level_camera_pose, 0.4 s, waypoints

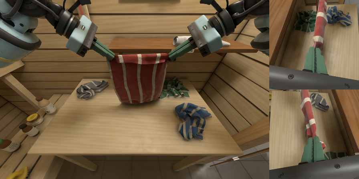R 142 128 333, -67 70 25, 0 -33 94, 2. L -91 129 334, 67 70 25, -1 34 -94, 2. Base. Head 0 42. Camera 1262, 0 67 74, 100 0 0
R535532333433570525500467594002 L477532334567570525499534406002 B500500500 E500500

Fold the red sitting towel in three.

R535516338433570525500466594001 L477516338567570525499534406001 E499500
